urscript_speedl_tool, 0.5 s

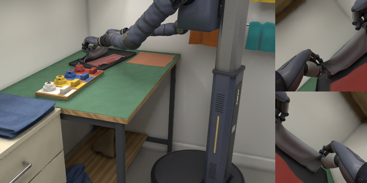R -208 513 2105, -53 80 28, -76 -59 27, 0, tips 16 52 119, 22 61 126, 3 55 124, -12 51 122, -27 53 109. L -306 514 1919, -52 80 29, 64 59 -48, 0, tips 19 -48 121, 21 -60 126, 4 -43 123, -13 -47 121, -27 -49 110. Base. Camera 596, 0 38 93, 100 0 0

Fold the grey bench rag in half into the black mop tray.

speedl(in_tool([0.004, -0.041, -0.024, 0.00, 0.00, 0.00]), a=5) # right
rq_move(255) # right
set_thumb([0.000, 0.000, 0.000]) # right
set_index([0.000, 0.000, 0.000]) # right
set_middle([0.000, 0.000, 0.000]) # right
set_ring([0.000, 0.000, 0.000]) # right
set_little([0.000, 0.000, 0.000]) # right
speedl(in_tool([0.006, 0.040, -0.024, 0.00, 0.00, 0.00]), a=5) # left
rq_move(255) # left
set_thumb([0.000, 0.000, 0.000]) # left
set_index([0.000, 0.000, 0.000]) # left
set_middle([0.000, 0.000, 0.000]) # left
set_ring([0.000, 0.000, 0.000]) # left
set_little([0.000, 0.000, 0.000]) # left
set_base([0.000, 0.000, 0.000])
